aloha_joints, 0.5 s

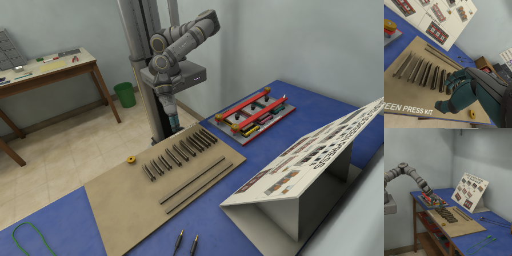R joints -34 71 -83 118 -68 -59 109, 464 -213 865, 0 1 -100, 91 -41 0, 39, tips 13 13 104, 20 65 105, 5 66 105. Torso joints 519. Base. Camera 947 -443 1288, -65 41 -64, 59 80 -9
[-0.599, 1.234, -1.456, 2.065, -1.194, -1.032, 1.896, 0.49, 0.013, 0.013, 0.104, 0.020, 0.065, 0.105, 0.005, 0.066, 0.105, 0.519, 0.000, 0.000, 0.000]

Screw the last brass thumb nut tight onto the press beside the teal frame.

[-0.142, 1.305, -1.395, 1.733, -1.200, -1.049, 1.951, 0.49, 0.012, 0.013, 0.104, 0.020, 0.066, 0.105, 0.005, 0.066, 0.105, 0.519, 0.000, 0.000, 0.000]
